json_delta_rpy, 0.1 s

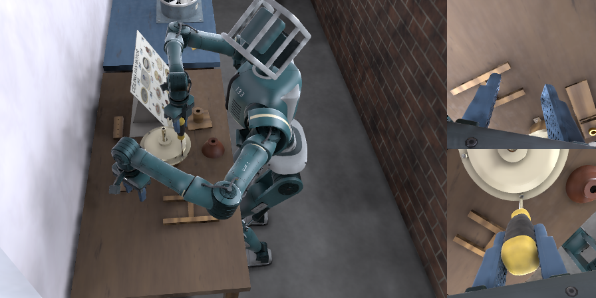R 331 89 266, 0 2 -100, -60 -80 -1, 29. L 455 391 281, 0 -1 -100, 81 -58 1, 46. Base. Camera 221 1126 1371, -3 -64 -76, -100 1 3

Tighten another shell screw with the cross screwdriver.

{"right": {"position": {"x": -0.1, "y": -1.0, "z": 0.2}, "rotation": {"roll": 0.2, "pitch": -0.2, "yaw": 12.2}, "grip": 0.00}}
